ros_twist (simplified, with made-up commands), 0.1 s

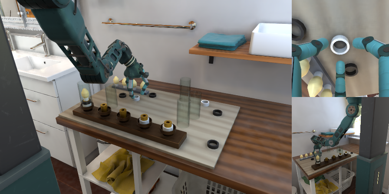R 560 130 49, 0 0 -100, -69 72 0, 49, tips 0 -32 153, 29 17 152, -29 17 152. Base. Camera -256 -492 528, 74 51 -44, 55 -84 -4

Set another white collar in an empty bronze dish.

twist: {linear: {x: 0.000, y: 0.002, z: -0.040}, angular: {x: 0.00, y: 0.00, z: 0.00}}
gripper: {position: 0.045}
thumb: {thumb_x: 0.000, thumb_y: 0.010, thumb_z: 0.000}
index: {index_x: 0.000, index_y: 0.000, index_z: 0.000}
middle: {middle_x: 0.000, middle_y: 0.000, middle_z: 0.000}
cmd_vel: {linear: {x: 0.000, y: 0.000}, angular: {z: 0.00}}
